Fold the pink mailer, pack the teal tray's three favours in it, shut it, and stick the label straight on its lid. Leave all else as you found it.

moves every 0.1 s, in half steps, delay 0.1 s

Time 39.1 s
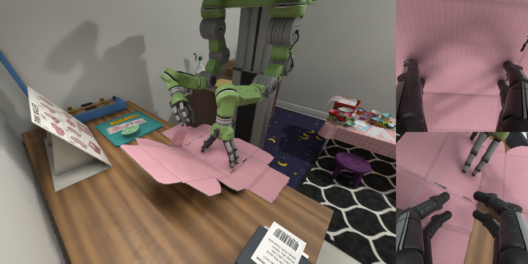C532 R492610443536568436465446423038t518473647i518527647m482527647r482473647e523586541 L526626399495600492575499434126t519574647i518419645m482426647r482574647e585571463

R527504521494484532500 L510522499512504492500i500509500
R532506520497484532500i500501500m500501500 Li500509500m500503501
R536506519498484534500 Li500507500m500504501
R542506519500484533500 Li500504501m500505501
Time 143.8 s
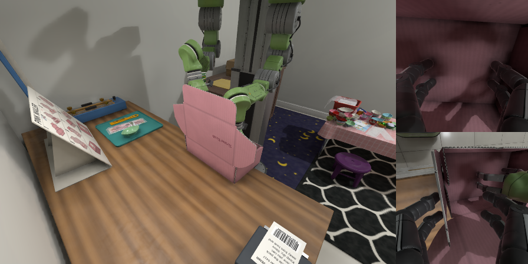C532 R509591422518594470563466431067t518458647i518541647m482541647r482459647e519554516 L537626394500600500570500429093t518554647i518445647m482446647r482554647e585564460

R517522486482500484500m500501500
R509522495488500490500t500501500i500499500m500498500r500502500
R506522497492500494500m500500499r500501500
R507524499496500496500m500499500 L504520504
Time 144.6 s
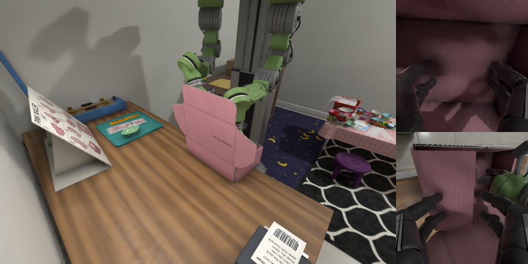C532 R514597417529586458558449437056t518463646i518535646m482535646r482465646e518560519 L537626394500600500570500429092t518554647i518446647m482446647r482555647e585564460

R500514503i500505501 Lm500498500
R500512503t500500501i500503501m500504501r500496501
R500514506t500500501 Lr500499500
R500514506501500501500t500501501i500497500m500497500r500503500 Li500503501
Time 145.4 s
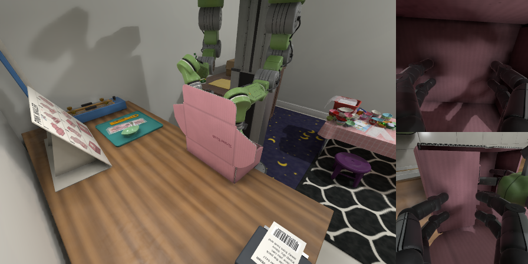C532 R513600418529586459559450437039t518472645i518528645m482528645r482472646e518561520 L537626394499600500570500429093t518554647i518445647m482446647r482554646e585564459

R501510501504500504500t500520493i500473489m500473489r500527489 Lr500499501
R503508500504502504500t500491505i500514507m500514507r500486507
R503508500504502504500t500487507 Li500504501
R501510501505500506500t500490506i500515508m500512506r500488506
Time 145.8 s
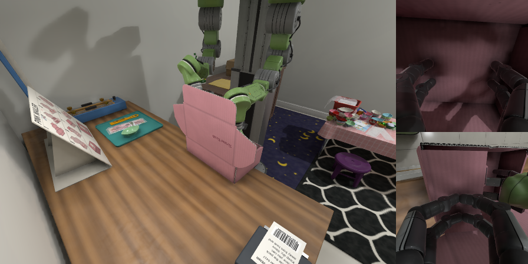C532 R513601418527588460559452435000t518490641i518504639m482507640r482493640e519560519 L537626394499600500570500429093t518554647i518445647m482445647r482554646e585564459

R503510503505500506500t500494503
R503510503505500506500t500498503i500499501m500499501r500501501 L503522506
R503510503505500506500t500500501i500496499m500497499r500504499
R501512501507500507500t500507498i500486495m500487495r500513495
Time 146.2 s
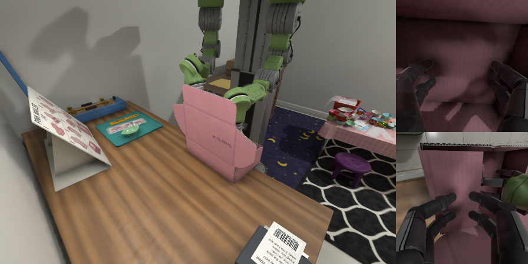C532 R513601418524590463561457434018t518484645i518519647m482519646r482481647e519560518 L537626394499600500570500429093t518554647i518445646m482446647r482554646e585564460

R503512500514500512500t500514494i500476490m500477490r500523490 Lr500499501
R504510499519500518500t500514494i500477489m500478490r500522490 Lm500499500
R506508497522500523500t500492504i500509504m500508505r500492505
R506508497525500526500t500491504r500490505
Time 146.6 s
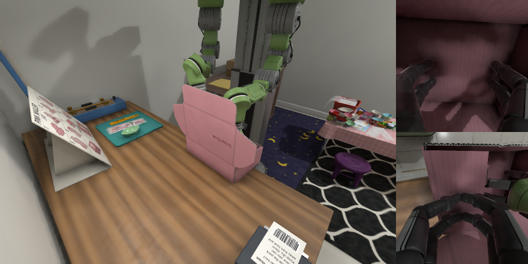C532 R513603418515595474565471429000t518493642i518505642m482506642r482494642e520556511 L537626394499600500570500429092t518554647i518446646m482446647r482555646e585564460

R506510497529500528500m500509504 L504520504
R507510499529500528500t500493503
R507510499528500526500t500494502
R506510500525500526500t500496502 Lr500499501
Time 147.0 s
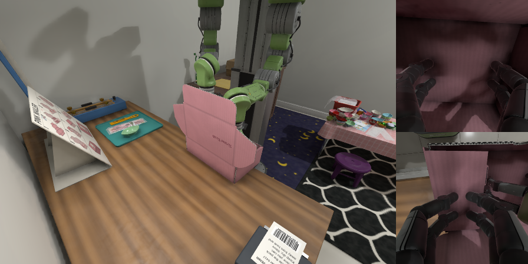C532 R513604418498600492568495426012t518486646i518514646m482515647r482485646e523551502 L537626394500600500570500429093t518554647i518445646m482445647r482554647e585564460

R503506500515500516500 Li500505501
R501502501505500506500t500501500
Rt500502499
Rt500502499i500501501
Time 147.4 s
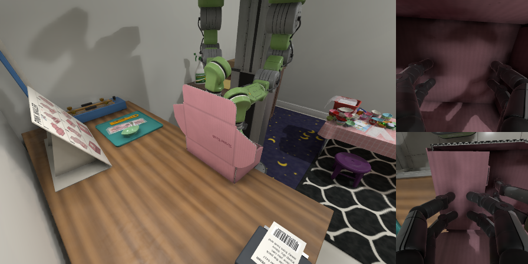C532 R514605418487599505567512427017t518482648i518515646m482515647r482485647e525547495 L537626394500600500570500429093t518554647i518445646m482445647r482554647e585564460

R501504504499498501500t500499499i500504501m500503500r500497500 Lm500501500
R503504506491498508500i500505501
R503502509484498515500t500498500
R501502510481496521500t500496500i500507500m500504500r500496500
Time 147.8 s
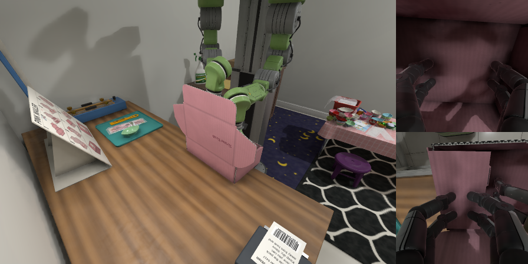C532 R514605418484599502567512427018t518483646i518517647m482517647r482483647e526548497 L537626394500600500570500429093t518554647i518445646m482445646r482554647e585564460

R500502511481496521500t500497500i500506500m500503500r500497500 Li500506502
R501502510481496521500t500495500i500509500m500505500r500495500
R501504510481496521500t500497500i500506500m500503500r500497500
R501504510481496521500t500495500i500509500m500505500r500495500 L504522504
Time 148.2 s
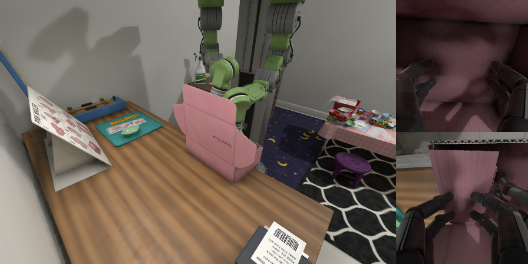C532 R513604419470595488568512427028t518479647i518523646m482521647r482479647e529555506 L537626394500600500570500429093t518554647i518445647m482446646r482554647e585564459

R501502510481496521500t500497500i500506500m500503500r500497500 Li500506501
R501502510481496521500t500495500i500508500m500506500r500494500
R500504508481496521500t500497500i500505500m500503500r500496500
R501504507481496521500t500494500i500508500m500506500r500494500
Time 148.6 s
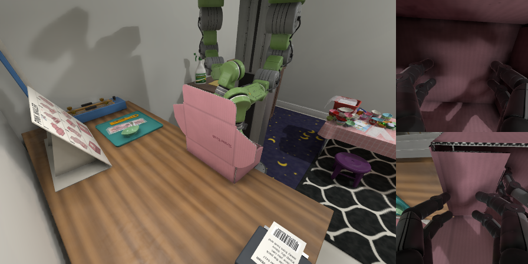C532 R513603421457587475568512427040t518474647i518530646m482526647r482475647e530561514 L537626394500600500570500429093t518554647i518445647m482446646r482554647e585564459

R503504509480496519500t500497500i500505500m500503500r500497500
R503504509478496521500t500494500i500508500m500506500r500494500
R501504510480496522500t500497500i500505501m500504500r500497500
R501504507481498521500t500494500i500507501m500506500r500494500
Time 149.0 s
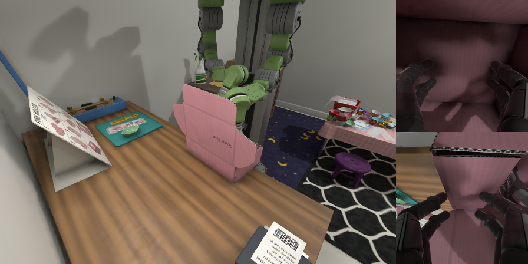C532 R513603422446575462568511428052t518469647i518536646m482531647r482469647e531565523 L537626394500600500570500429093t518554647i518445647m482446646r482554647e585564459

R501504507480498519500t500497500i500504501m500504500r500496500
R501508507481496515500t500496500i500505500m500505500r500495500 Li500507501
R500510508483496511500t500499500i500502500m500502500r500498500
R498514507483500500500t500499500i500499500
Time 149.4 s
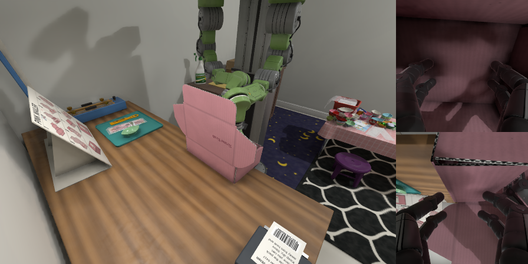C532 R512603423438561451568511427063t518464647i518542647m482536647r482464647e530569530 L537626394500600500570500429093t518554647i518445647m482446646r482554647e585564459

R497520506482500490500t500501500i500499500m500499500r500501500
R496522504482500484500i500496500 Lr500499500
R496522504485500487500t500504500i500495500m500496500r500504500
R498520504492500491500
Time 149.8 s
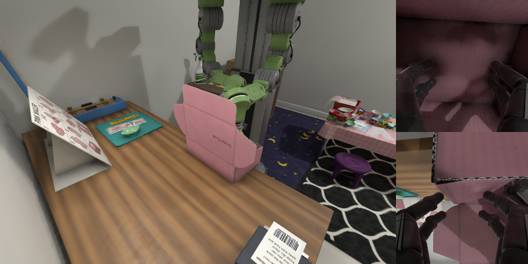C532 R512605424441557443568497427063t518463647i518542647m482537647r482463647e528572536 L537626394500600500570500429092t518554647i518446646m482446646r482554647e585564459

R500518503499500499500t500505500i500493500m500495500r500505500
R500518503504500504500t500501500i500498500m500498500r500502500 Lm500499500r500499501
R500516503507500507500t500509498i500486498m500487497r500513497
R500514503508500509500t500520494i500470492m500472491r500528491
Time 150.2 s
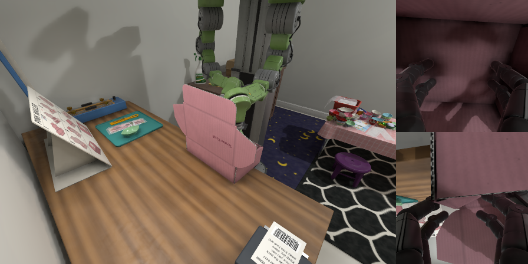C532 R511609425443557441568493427056t518468647i518539647m482533647r482468647e527572538 L537626394499600500570500429092t518554647i518446646m482446646r482555646e585564459

R501512501508500509500t500523492i500464489m500468488r500532488 Li500507502
R501510501510500507500t500517495i500473492m500479493r500521493 Lm500499501
R501508501508500506500t500522493i500481495m500486496r500514496
R504508502507500504500t500522492i500486496m500488496r500512496
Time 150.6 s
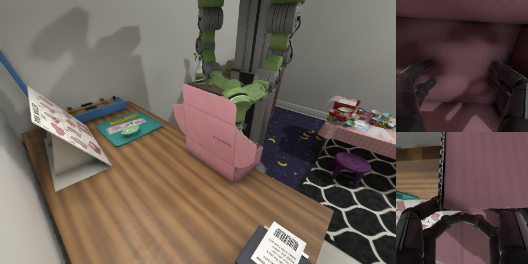C532 R510610425439557445568502427020t518480644i518516641m482506638r482494638e528572536 L537626394499600500570500429092t518554647i518446646m482446647r482555646e585564459

R504508502507500504500t500522492i500485496m500485494r500515494 Lr500498501
R506506500504500504500i500482494m500482492r500518492 L504520504
R504508502504500504500t501521491i500480492m500481491r500519491 Lr500497502
R501508501t501521490i500479491m500481490r500519490 Li500506501
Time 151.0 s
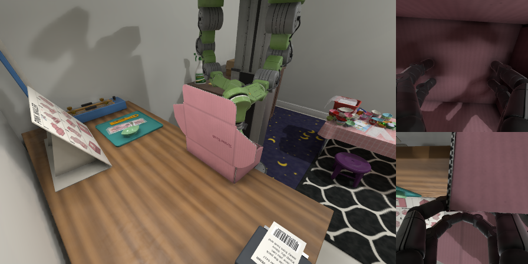C532 R510611426437556447568508427012t518486644i518514643m482505641r482495641e528572535 L537626394499600500570501429092t518554647i518446647m482446647r482555646e585564459

R498506504501500499500t501523488i500477489m500479487r500521487
R497506506500500497500t500523487i500475488m500478486r500522486 Lm500500499
R497506506497500497500t500526486i500471485m500475484r500525484
R496504507497500497500i500469484m500474483r500526483
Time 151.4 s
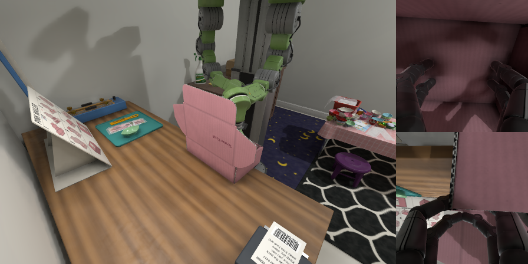C532 R509610426438557447568507427011t518488644i518515644m482505641r482495641e528572536 L537626394500600499570500429093t518554647i518445647m482445647r482554647e585564459

R496502507496500496500t501526486i500468483m500473483r500527483 Lr500498500
R496502507493502496500t501525485i500466481m500472482r500528482
R497500506490502493500t501525485i500465480m500471481r500529481 Li500507501
R497500506490500490500i500463479m500470480r500530480
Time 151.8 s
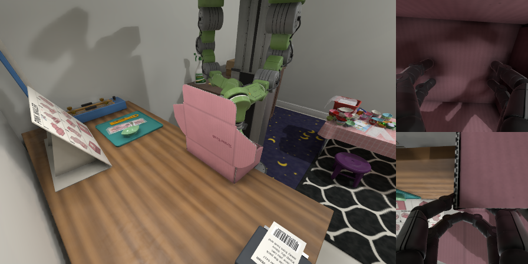C532 R509610427440557444569502427010t518490644i518516644m482505641r482495641e527572539 L537626394500600500570500429093t518554647i518445647m482446646r482554647e585564459

R498498504489500488500t500526484i500462478m500469479r500530479
R498498504488502490500i500462477m500469478r500531478 Li500508501
R498496504488502490500
R500496503493500493500
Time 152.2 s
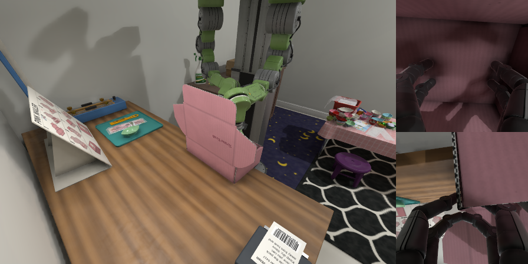C532 R508610428444557440568491427009t518491644i518516644m482505642r482495642e526573542 L537626394500600500570500429093t518554647i518445646m482446646r482554646e585564459

Lr500498501
Ri499461476 Li500508501
hold
R501494501497500500500
R500496503493502496500
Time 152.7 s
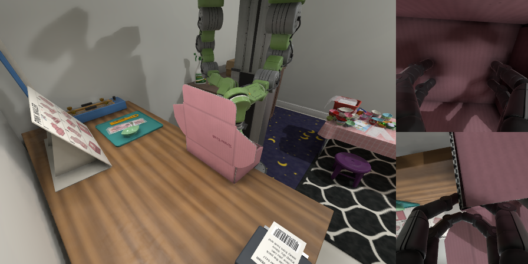C532 R508610428446557438568486428009t517491644i518516644m482505642r482495642e525573544 L537626394500600500570500429093t518554647i518445646m482446646r482554646e585564459

R501496504489502488500
R500496506488502487500
R498496504486500488500 Li500509501m500500501
R498496504486500488500t502524484i499460475r500531477
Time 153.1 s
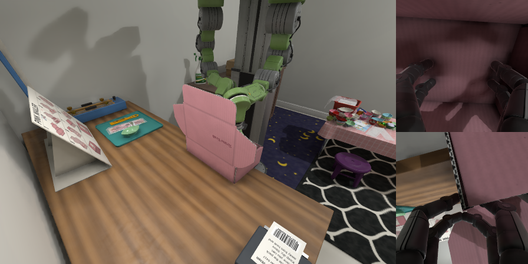C532 R508610428449556435566477429009t517492643i518516645m482505642r482495642e525573547 L537626394500600500570500429093t518554647i518445646m482446646r482554646e585564460

R501496504485502487500
R501496504486502485500i499460475
R501496504486500485500i499460475 Lm500501500
R501496504485500487500i499461475 Li500508502
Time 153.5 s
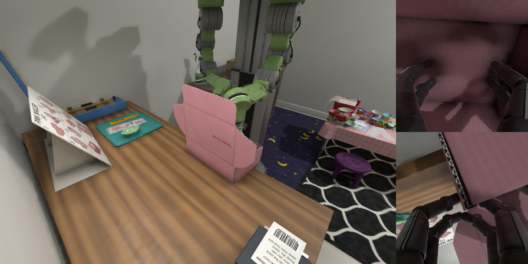C532 R507610429454554430564465431008t518492643i518516645m482505642r482495642e524574551 L537626394499600500570500429092t518554647i518446646m482446647r482554646e585564460

R501496504486502488500i498461475
R503496503492502491500i498462475
Rt501523485i498463475
Ri498465477
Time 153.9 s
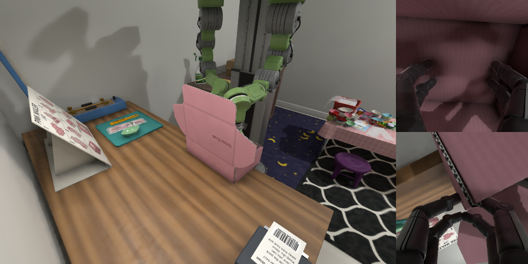C532 R507611429456551426561457434004t518493643i518513644m482505642r482495642e524574554 L537626394499600500570500429092t518554647i518446647m482446647r482554646e585564459

Ri498464477 Li500507501
Ri498464477
Ri498464476 Lr500498502
Ri498464477
R506496500504500504500t501522486i498465477r500531478 Lm500499500
R506496500510500510500i498465477
R507496499512500510500i498465477 Lr500498501
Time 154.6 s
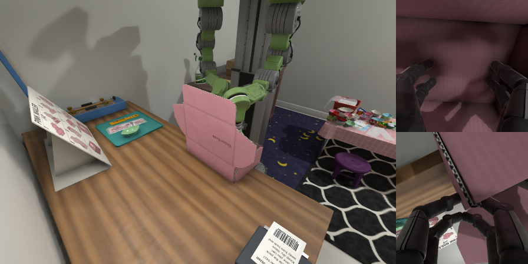C532 R507610429455552427562460433004t518493643i518513644m482505642r482495642e524574553 L537626394500600499570500429092t518554647i518446647m482446647r482554647e585564460

R507496499512500510500i498465477r500530478
R507496499514500512500i498465477 Lr500498500
R507496499514500512500i498466478m500470479 Li500506501
R507496499514500512500i498466478
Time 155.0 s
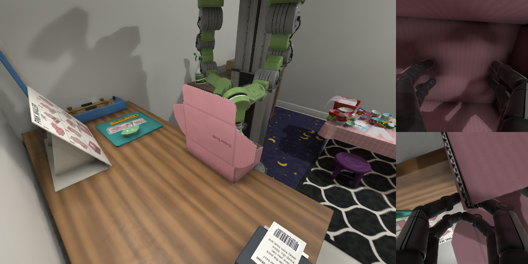C532 R507610428450555433565474429003t518493643i518512644m482505642r482495642e524573548 L537626394500600500570500429092t518554647i518446646m482446647r482554647e585564459

R507496499514500512500i498466478 Lm500501500
R507496499514500512500i498466479
R507496499514500512500i498467479
Ri498467479
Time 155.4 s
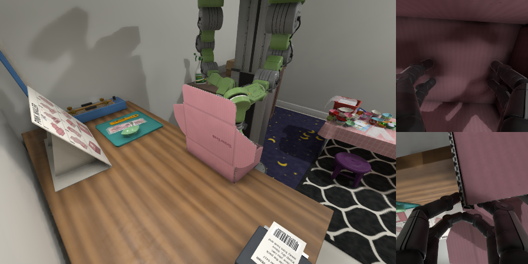C532 R508610428445557439567487427003t519493643i518512643m482505642r482495642e525573544 L537626394500600500570500429092t518554647i518446646m482446646r482554647e585564459

Ri498467479 Li500506502
Rt500524485i498465478m500468477r500532477
Ri498465478
R504498502t500522487i498468481m500470480r500530480
R504504502t500518491i498474486m500475486r500525486 Li500505501
R504510502t500516492i498477489m500479488r500521488
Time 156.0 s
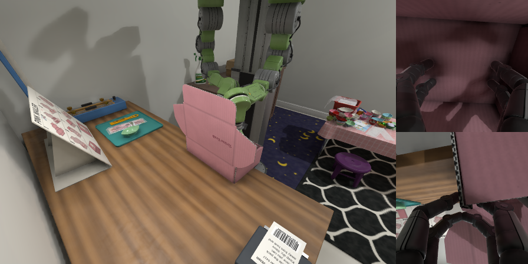C532 R508610428444557439567488427003t519492643i518512643m482505642r482495642e526573543 L537626394499600500570500429092t518554647i518446647m482446647r482554646e585564459

R504516502t500512494i498483492m500483491r500517491 Lr500499501
R504520502t500512494i498484493m500484492r500516492
R504526502t500512495i498484493r500515492 Lr500498501
R503530503504498502500t500511495i498485494m500486493r500515493 L505522506
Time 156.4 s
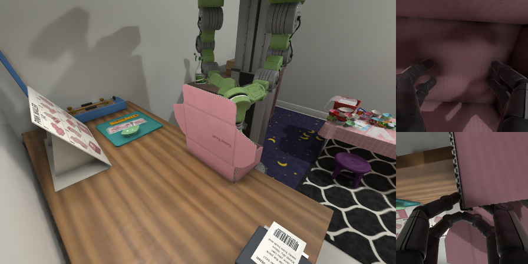C532 R508610428444556439567488427004t519492644i518512644m482505643r482495643e526573543 L537626394499600500570500429091t518554647i518447647m482446647r482555647e585564459

R504536502510498505500 Li500504501
R503540500514500509500t500510496m500487494r500513493 Li500503501
R506542500518500510500m500488494
R506542500519500512500t500509496i500486494m500489495r500513493
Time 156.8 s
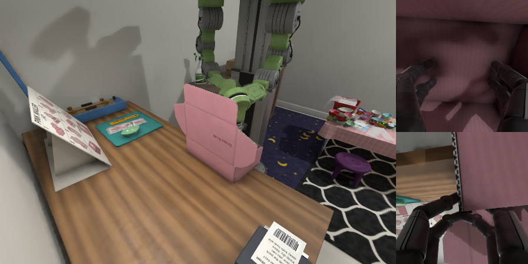C532 R508610428441555441568494427004t518492644i518512644m482504642r482494643e526573541 L537626394499600500570500429090t518554647i518448647m482446647r482556647e585564459

R506542500519498512500 Li500502501r500496500
R506544500519498512500
R504542502521500510500 Li500501501
R504542502520500509500 Lr500496501
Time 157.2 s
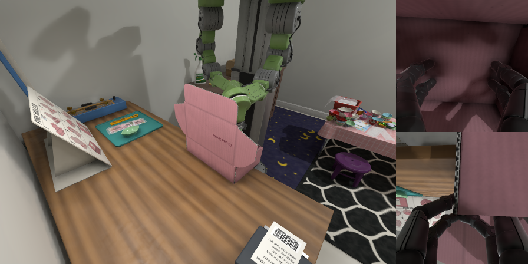C532 R508611427436555447567508427004t518491644i518511643m482501640r482491644e528573536 L537626394499600500570500429091t518554647i518447646m482446647r482555646e585564459

R504542504514498506500m500494498 Lm500499500
R503542506 Li500501502r500496501
hold
Lr500496501
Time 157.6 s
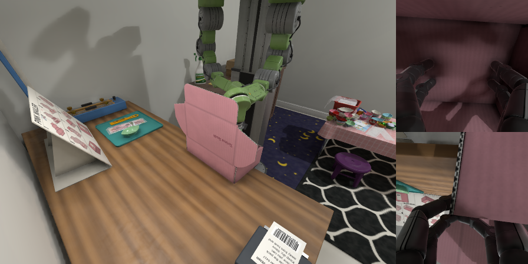C532 R509611427433555450567515427004t518490644i518511643m482499639r482490645e529573533 L537626394499600500570500429091t518554647i518447647m482446647r482555646e585564459

hold
Li500501501
Rt500511495i500487495m500494498r500519491 L504518507r500496501
R503540506t500512495i500486495m500493498r500520491 L503500509i500500501
R503538506i500485494r500520490 L501476510
R503536509 L497440506i500499500
